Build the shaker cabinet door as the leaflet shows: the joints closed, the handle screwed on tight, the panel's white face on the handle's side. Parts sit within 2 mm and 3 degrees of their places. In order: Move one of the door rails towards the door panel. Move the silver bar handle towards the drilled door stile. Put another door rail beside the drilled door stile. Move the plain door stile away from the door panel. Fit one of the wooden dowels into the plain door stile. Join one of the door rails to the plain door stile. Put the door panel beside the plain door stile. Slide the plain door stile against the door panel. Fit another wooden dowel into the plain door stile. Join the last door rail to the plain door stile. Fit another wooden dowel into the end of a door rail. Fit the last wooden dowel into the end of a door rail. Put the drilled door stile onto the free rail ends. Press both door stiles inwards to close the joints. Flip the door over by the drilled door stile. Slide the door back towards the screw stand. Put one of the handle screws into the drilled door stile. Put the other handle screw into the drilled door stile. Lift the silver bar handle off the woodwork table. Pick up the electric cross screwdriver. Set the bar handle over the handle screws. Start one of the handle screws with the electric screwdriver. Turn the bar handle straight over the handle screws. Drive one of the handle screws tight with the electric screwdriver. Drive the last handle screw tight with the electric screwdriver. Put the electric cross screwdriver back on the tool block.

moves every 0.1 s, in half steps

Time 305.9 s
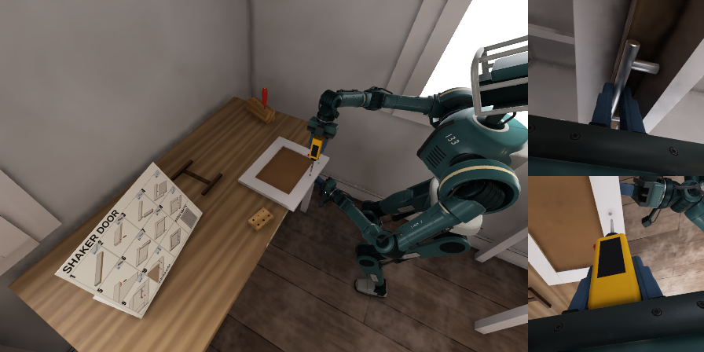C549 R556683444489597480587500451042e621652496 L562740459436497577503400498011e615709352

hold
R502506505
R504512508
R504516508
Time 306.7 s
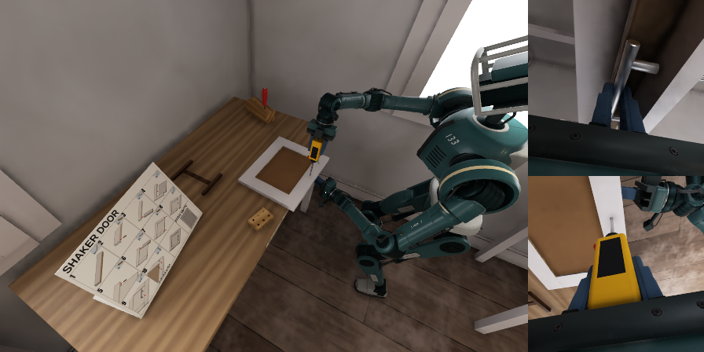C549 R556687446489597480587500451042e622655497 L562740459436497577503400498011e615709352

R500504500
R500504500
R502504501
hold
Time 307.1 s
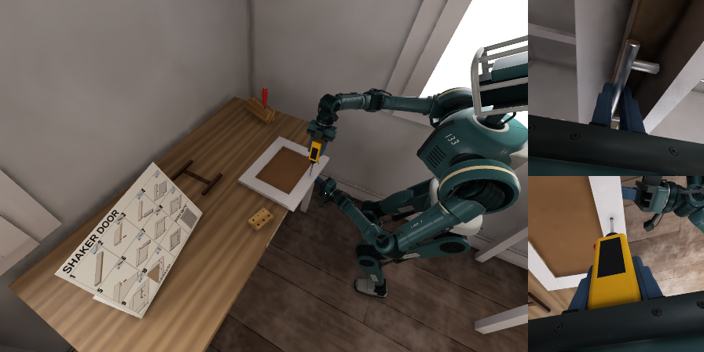C549 R556688446489597480587500451042e622655497 L562740459436497577503400498011e615709352

R503502499 L500494500
R503504499 L499492502
R503506499 L497490501499500502500
hold
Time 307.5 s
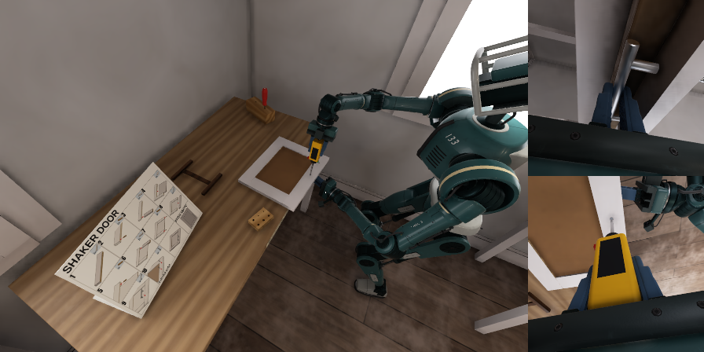C549 R556688445489597480587500451042e622656498 L562740459436498577502400499011e615709351

hold
hold
hold
hold
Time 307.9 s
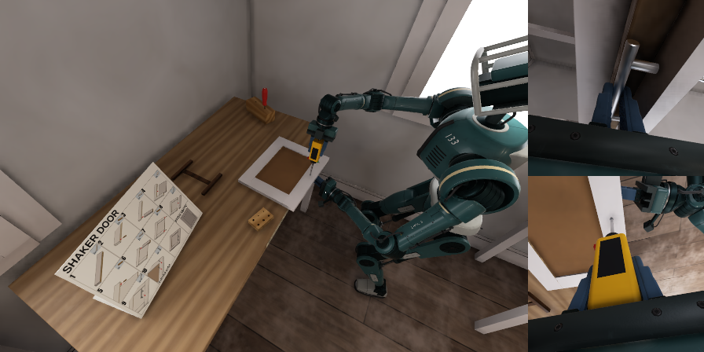C549 R556688445488597480587500451042e622656498 L562740459436498577502400499011e615709351

hold
hold
hold
hold
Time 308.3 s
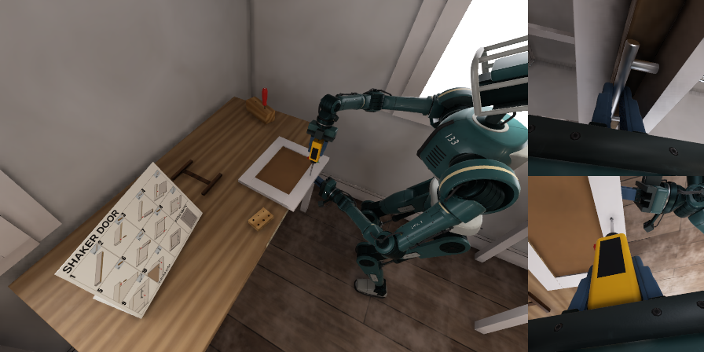C549 R556688445488597480587500451042e622656498 L562740459436498577502400499011e615709351

hold
hold
hold
hold
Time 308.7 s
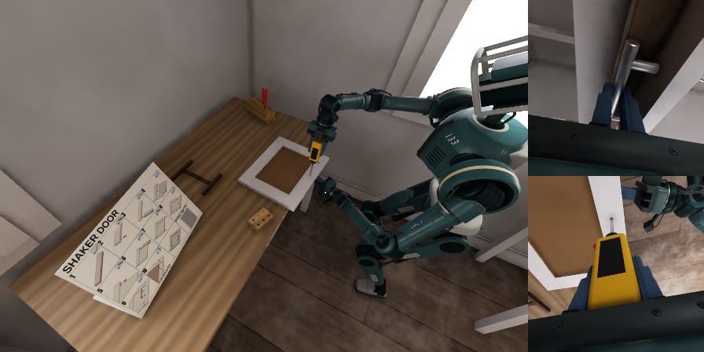C549 R556688445488597480587500451042e622656498 L562739459436498577502400499011e615709351

L500494500
hold
hold
hold
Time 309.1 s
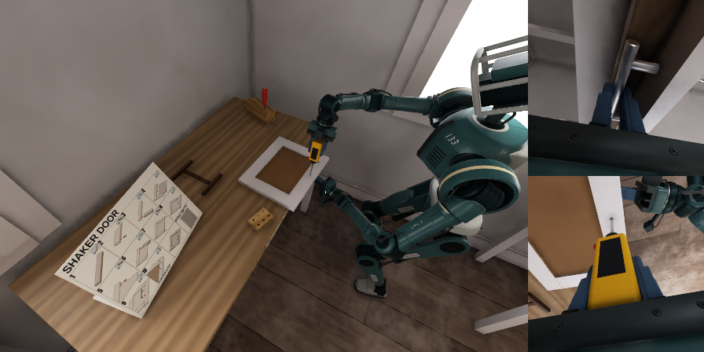C549 R556688445489597480587500451042e622656498 L562739459436498577502400499011e615709351

hold
hold
hold
hold
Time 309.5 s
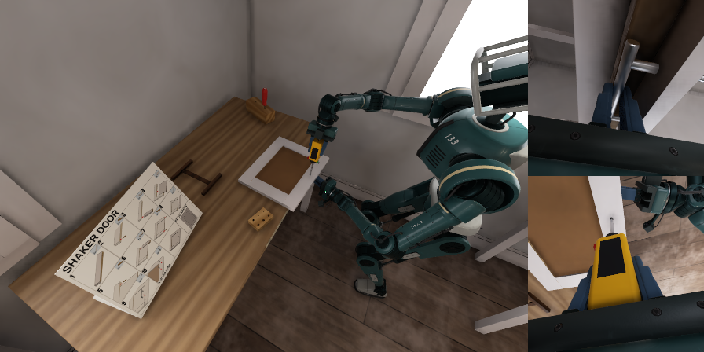C549 R556688445489597480587500451042e622656498 L562739459436498577502400499011e615709351

hold
hold
hold
hold
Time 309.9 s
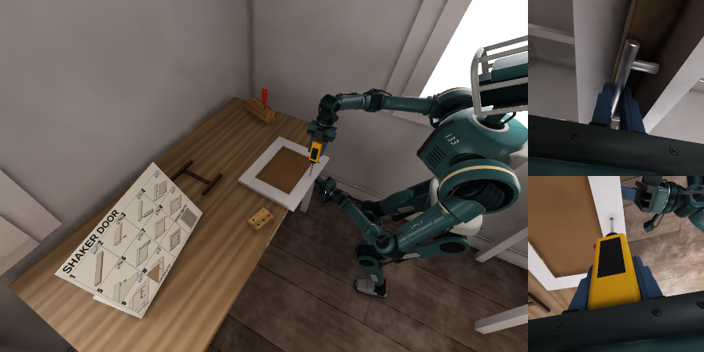C549 R556688445489597480587500451042e622656498 L562739459436498577502400499011e615709351

hold
hold
hold
hold
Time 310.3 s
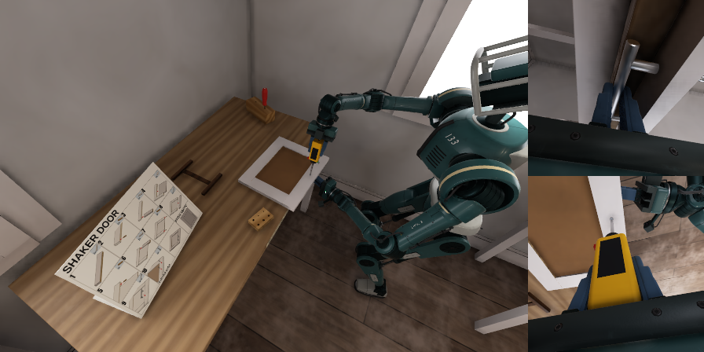C549 R556688445489597480587500451042e622656498 L562739459436498577502400499011e615709351

hold
hold
hold
hold
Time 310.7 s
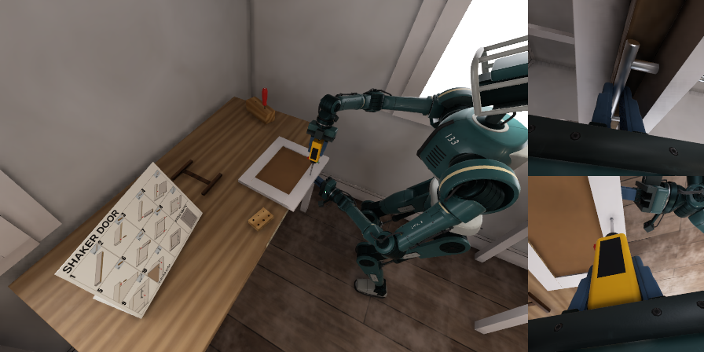C549 R556688445489597480587500451042e622656498 L562739459436498577503400499011e615709351

hold
hold
hold
hold
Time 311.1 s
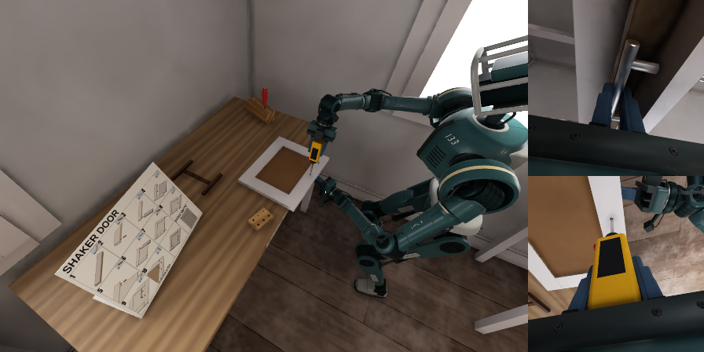C549 R556688445489597480587500451042e622656498 L562739459436498577503400499011e615709351

hold
hold
hold
hold
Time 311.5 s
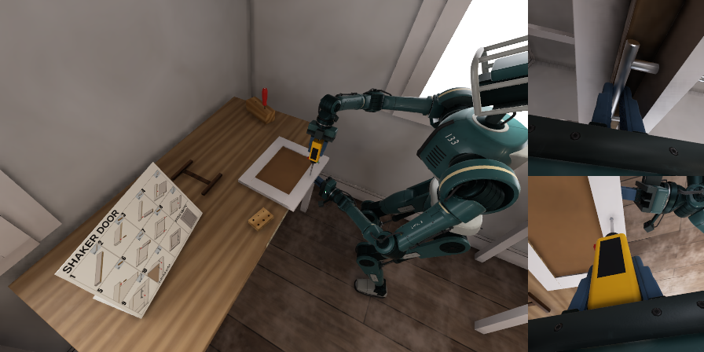C549 R556688445489597480587500451042e622656498 L562739459436498577503400499011e615709351

hold
hold
hold
hold
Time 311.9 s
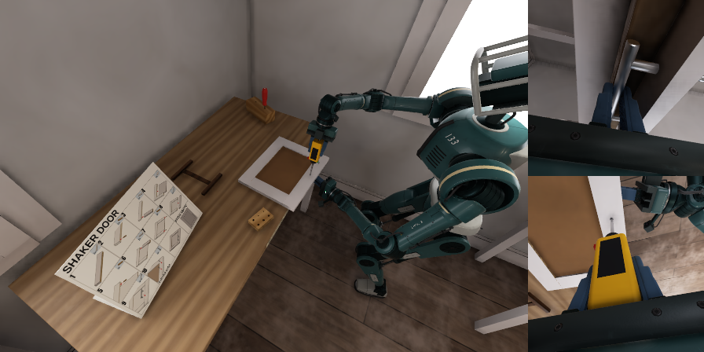C549 R556688445489597480587500451042e622656498 L562739459436498577503400499011e615709351

hold
hold
hold
hold
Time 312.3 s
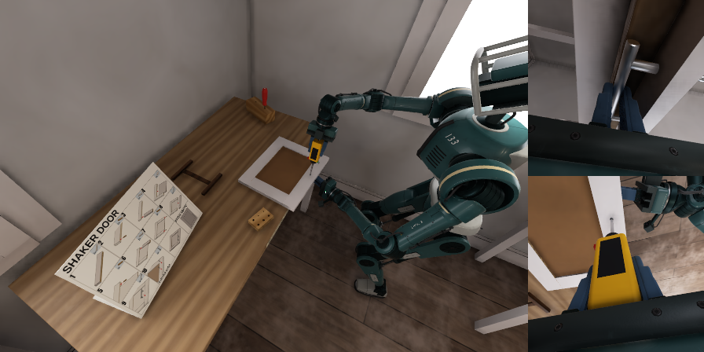C549 R556688445489597480587500451042e622656498 L562739459436498577503400499011e615709351

hold
hold
hold
hold
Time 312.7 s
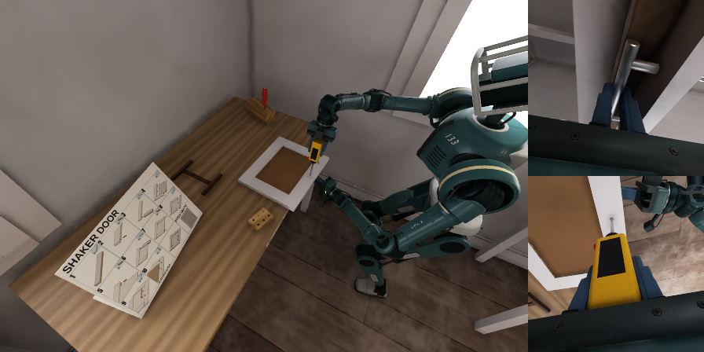C549 R556688445489597480587500451042e622656498 L562739459436498577503400499011e615709351

hold
hold
hold
hold
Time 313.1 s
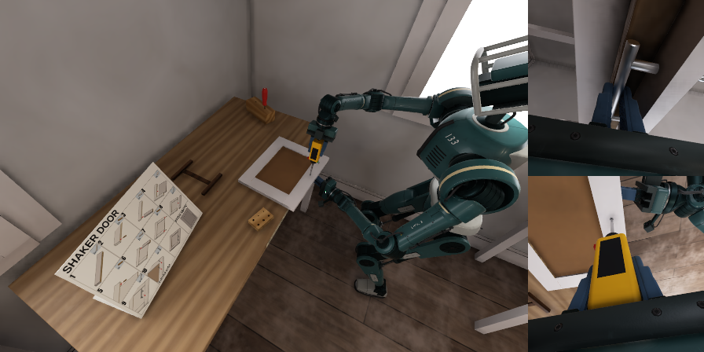C549 R556688445489597480587500451042e622656498 L562739459436498577503400499011e615709351

hold
hold
hold
hold
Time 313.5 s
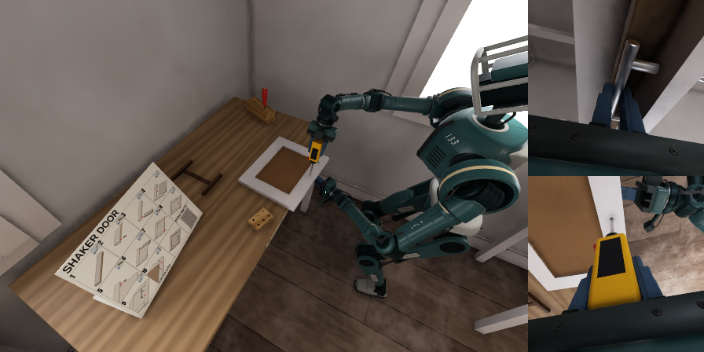C549 R556688445489597480587500451042e622656498 L562739459436498577503400499011e615709351

hold
hold
hold
hold
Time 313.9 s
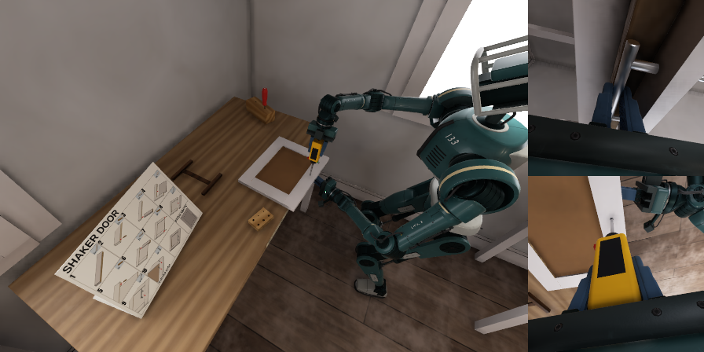C549 R556688445489597480587500451042e622656498 L562739459436498577503400499011e615709351

hold
hold
hold
hold
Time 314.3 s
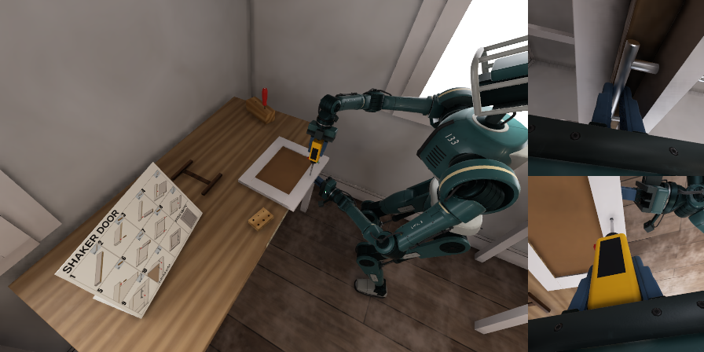C549 R556688445489597480587500451042e622656498 L562739459436498577503400499011e615709351

hold
hold
hold
hold
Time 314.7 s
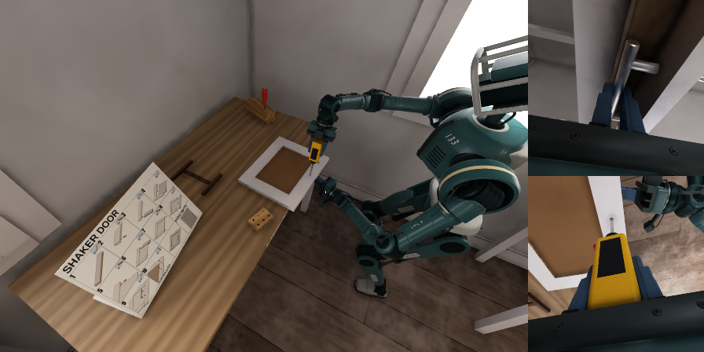C549 R556688445489597480587500451042e622656498 L562739459436498577503400499011e615709351

hold
hold
hold
hold
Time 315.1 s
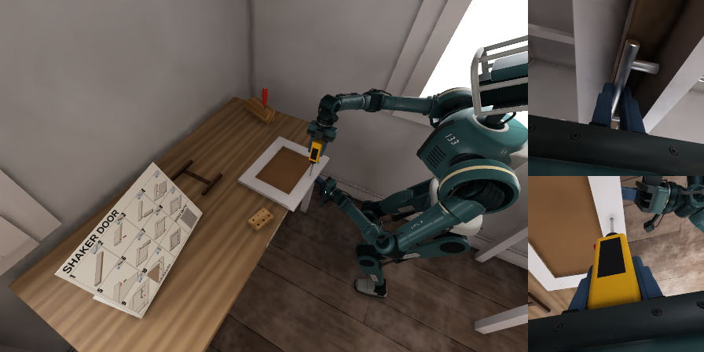C549 R556688445489597480587500451042e622656498 L562739459436498577503400499011e615709351

hold
hold
hold
hold
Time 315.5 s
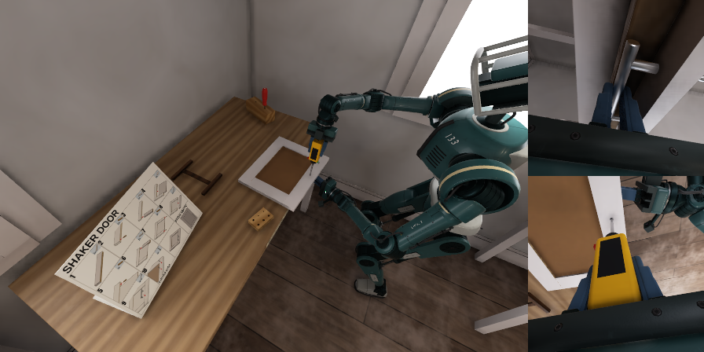C549 R556688445489597480587500451042e622656498 L562739459436498577503400499011e615709351

hold
R502504501
Re499494502 L500494500
R502506501 L500492500
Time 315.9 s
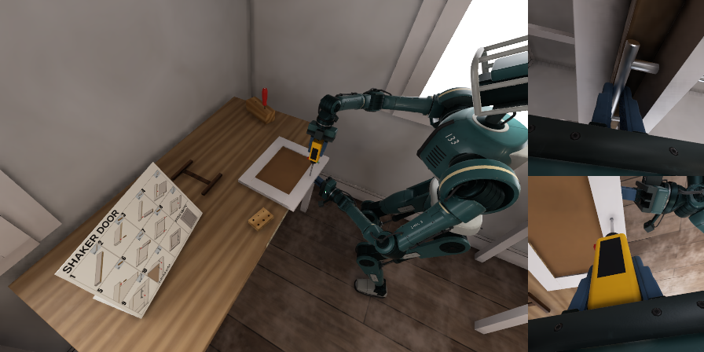C549 R556688445489597480587500451042e622655498 L562739459436498577502400499011e615709351

R504508501
R504510501
L500490500
R502510501
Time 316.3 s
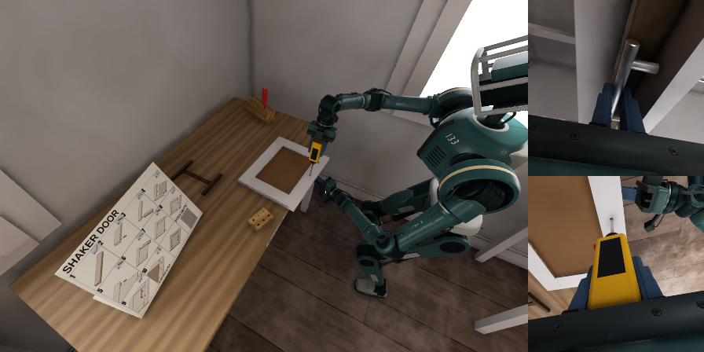C549 R556689446488597479587500451042e622655498 L562740459436498577502400499011e615709351

hold
R504512501
hold
R504512501
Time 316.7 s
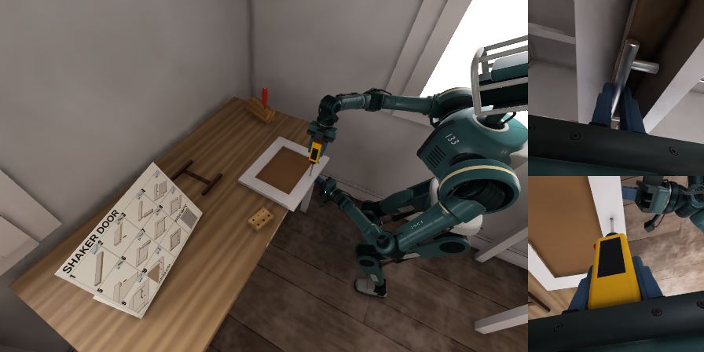C549 R557689446488597479587500451042e622655499 L562740459436498577501400499011e615709351

L497488501
R504514501
hold
hold
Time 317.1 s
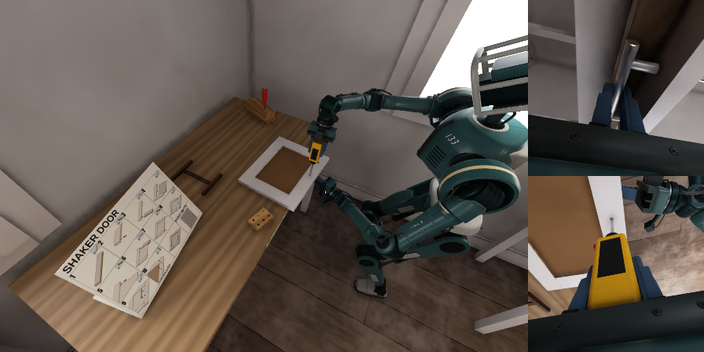C549 R557689446488597479587501452042e622656499 L562740459436498577501400499011e615709351

R504514501 L498486499
R504516501
L498486499500498504500
hold
